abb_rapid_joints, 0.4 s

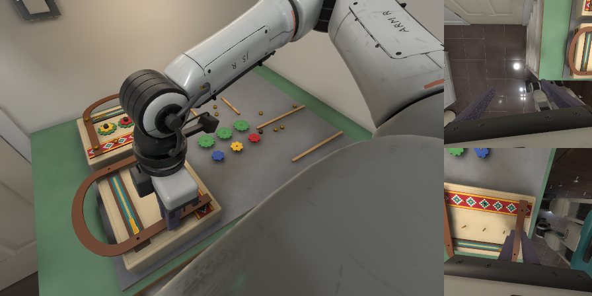R joints 106 38 -107 129 -85 69 5, 329 -93 86, 1 13 -99, -99 12 0, 19. L joints 145 60 -126 113 118 -93 45, 380 300 247, 0 0 -100, 0 -100 0, 128. Torso joints 372. Base. Head -41 48. Camera 129 -52 489, 50 -44 -75, -66 -75 0
T_ROB_R: MoveAbsJ [106.1,38.1,-107.5,129.0,-85.1,69.0,5.2], vmax, fine, tool0;
T_ROB_R: g_MoveTo 18.7;
T_ROB_L: MoveAbsJ [144.7,59.6,-125.7,112.7,118.2,-93.3,45.5], vmax, fine, tool0;
T_ROB_L: g_MoveTo 128.0;
Set_torso [371.9];
Set_base [0.0,0.0,0.0];
Set_head [-41.5,48.2];

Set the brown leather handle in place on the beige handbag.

T_ROB_R: MoveAbsJ [105.0,38.0,-108.3,129.0,-86.9,68.2,5.6], vmax, fine, tool0;
T_ROB_R: g_MoveTo 0.0;
Set_base [-0.1,0.0,0.0];
Set_head [-41.4,48.2];
